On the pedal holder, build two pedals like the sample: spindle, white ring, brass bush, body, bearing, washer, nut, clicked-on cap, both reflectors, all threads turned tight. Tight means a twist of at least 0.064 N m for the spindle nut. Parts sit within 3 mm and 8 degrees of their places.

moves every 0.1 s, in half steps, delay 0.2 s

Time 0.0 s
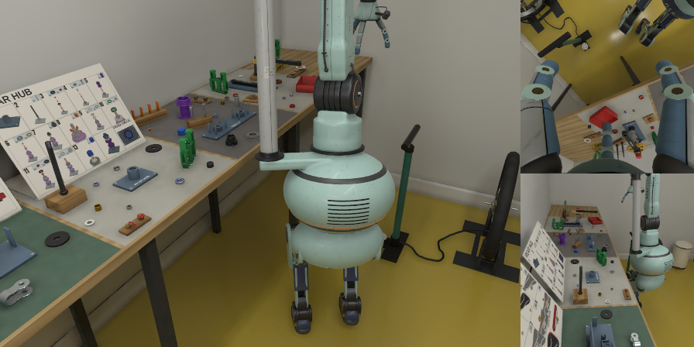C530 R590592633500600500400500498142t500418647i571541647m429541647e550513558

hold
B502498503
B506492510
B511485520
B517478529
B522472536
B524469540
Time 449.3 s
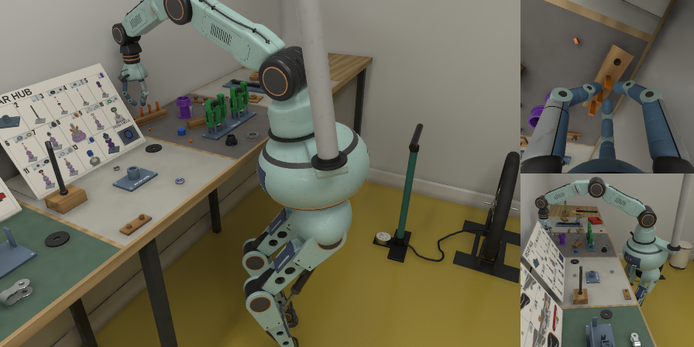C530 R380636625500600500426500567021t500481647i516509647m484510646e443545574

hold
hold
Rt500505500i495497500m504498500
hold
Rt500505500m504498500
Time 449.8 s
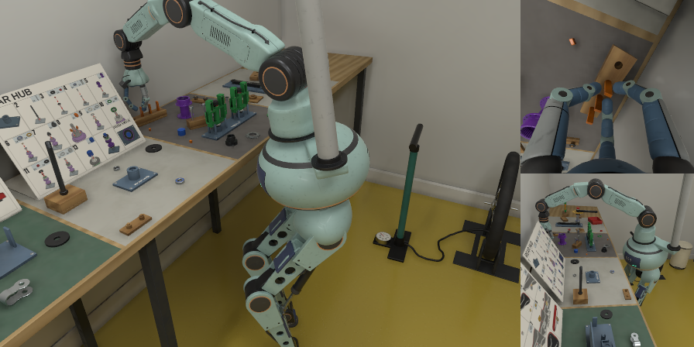C530 R380639625499600500426499567017t500484647i514508647m485509647e443546574

Rt500505500i495497500m504497500
Rt500505500i495497500m504497500
Rt500505500i495497500m504497500
Rt500505500m505497500
Rt500503498i495498497m504498497
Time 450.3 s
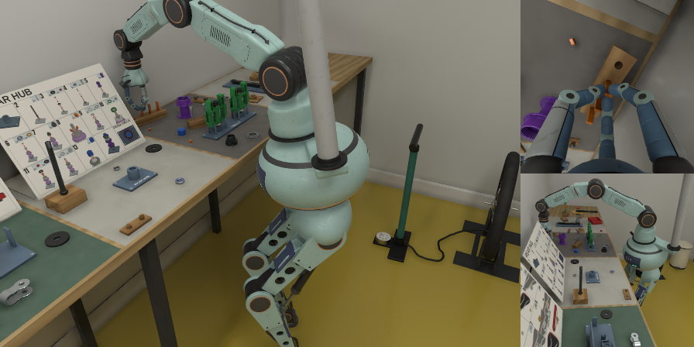C530 R380639625499600500426499567006t500490647i509505648m489506647e443546574

Rt500505497i491495494m508496495
Rt500507495i487493491m511494492
Ri488494493
Rm511495494
hold
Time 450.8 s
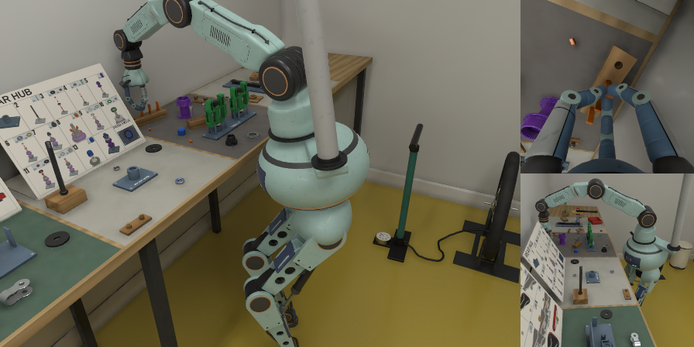C530 R380639625499600500426499567002t500492646i508504646m491504646e443546574

hold
R500490500m511496494
R500478500
R500460500
R503440499
R510414498
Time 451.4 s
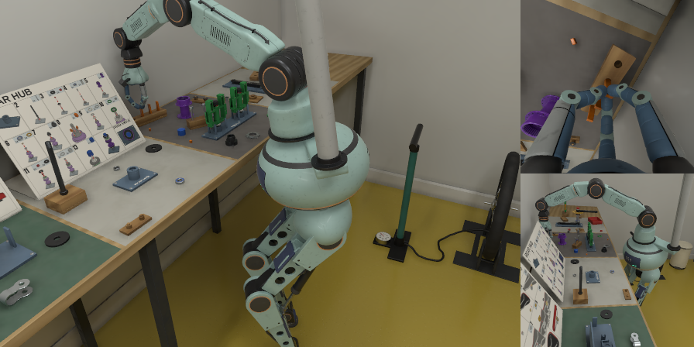C530 R380636625500600500426500567002t500492646i508504646m491505646e444544573

R523400498
R557410496500496500500
R593430495498494499500
R616450492499492497500
R623466491501492498500
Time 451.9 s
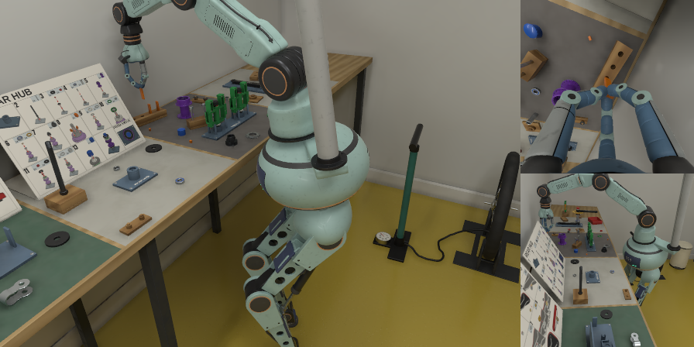C530 R389614624499600501425499566001t500493645i508503646m491505646e454525568

R624476489500492500500i488496493
R626478490498492499500
R628484491499490497500
R628488491499490497500
R628494491499492497500
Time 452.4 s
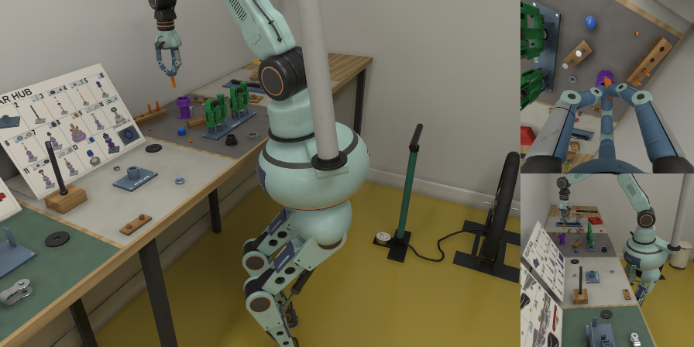C530 R422605621499600500420499560001t500493645i508503646m491505646e474505558

R630500492499492497500
R625502492499492497500
R618504493499492497500t500504498i487497493m512496494
R594508493499492497500
R566510495
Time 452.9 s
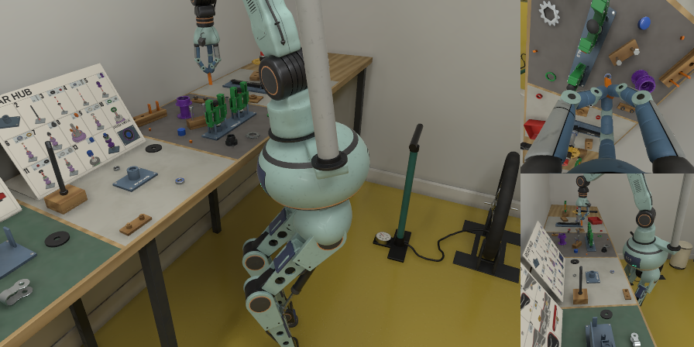C530 R456604618499600500416499554001t500493645i508503646m491505646e488497550

R534508498
hold
hold
hold
R502514501503502503500
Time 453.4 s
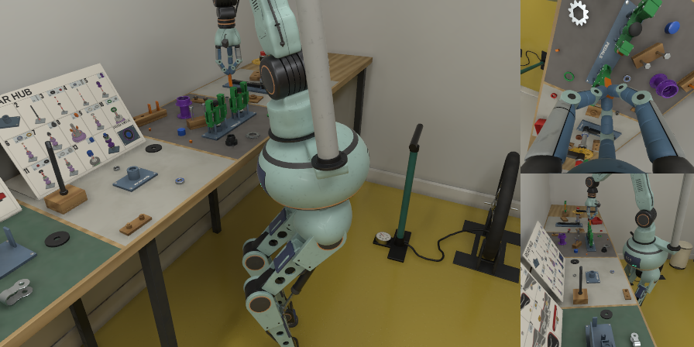C530 R468606617500600500414500551001t500493645i508504646m491505646e491496549

R504528500507504510500
R503536499
R503536499501502503500
R501534503
R502526505
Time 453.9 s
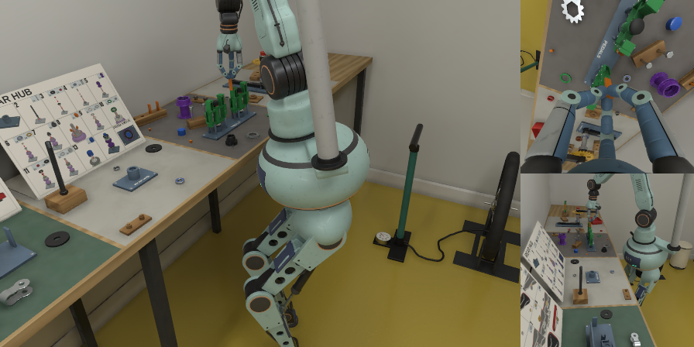C530 R469612617496600503415495553001t500493645i508504646m491505646e490497551

R501520503
R502514501t500503498i487498493m513497493
R500512500
R500512500
Rt500503499
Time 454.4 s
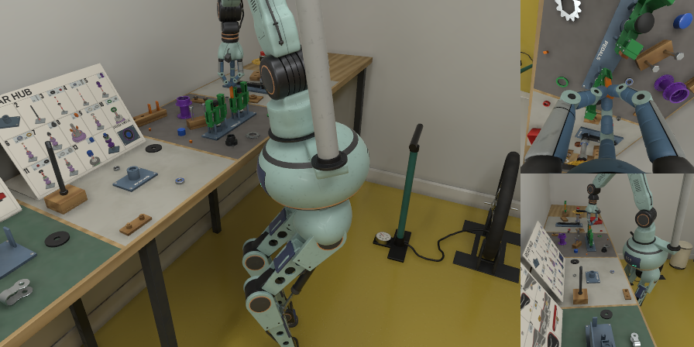C530 R469618618496600502415495553002t500493645i508504646m491505646e489498554

hold
hold
Rt500501499i493499497m506498497
Rt500500499i499500500m501500500
Rt500498500i502501500m498501500
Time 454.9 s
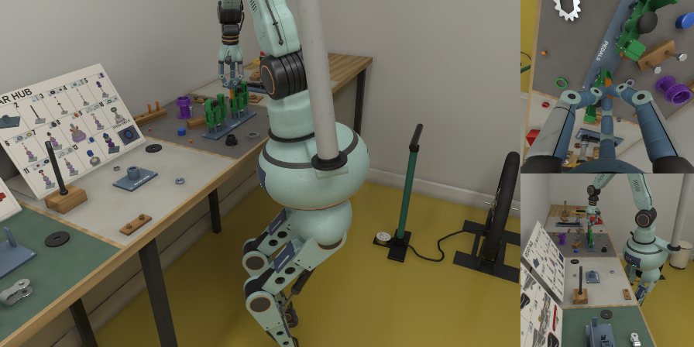C530 R469619618496600502415495553002t500493645i508504646m491505646e488498555

Rt500496500i503502500m497502500
Rt500496500i503502499m497502499
hold
Rt500498500i503502500m499501500
Rt500497501
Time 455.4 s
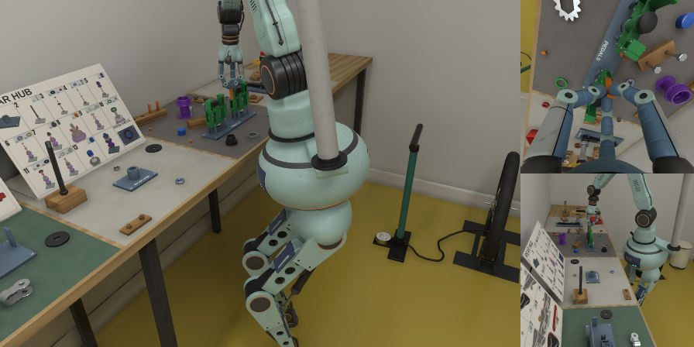C530 R469619618496600502415495553010t500488645i511506646m488507646e489498555

R495488502t500494501i504503500m497502501
R483466503
R455456508500502500500t500496501
R422462512500504500500
R398478516499504497500m499501500
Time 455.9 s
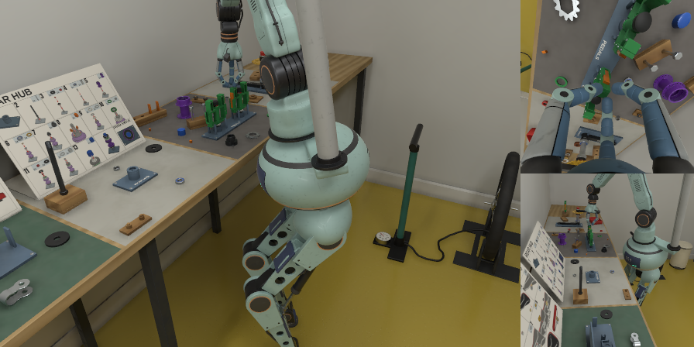C530 R466614618496600503416495553019t500482646i515509646m485509646e488497552

R385498519499506497500
R379512519498506499500i501500501
R381516520500506500500
R383520519500506500500
R383526519499506502500
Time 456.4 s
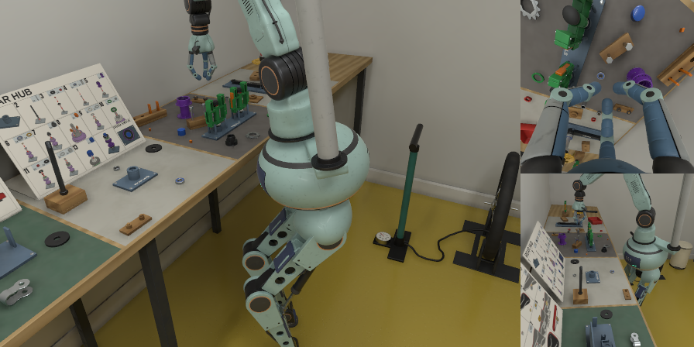C530 R437612623498600502418498557022t500481647i516509646m484510646e476505560

R385532519499504502500
R386536518500504500500
R388538519500506500500
R390538518500506500500
R405532515499504502500
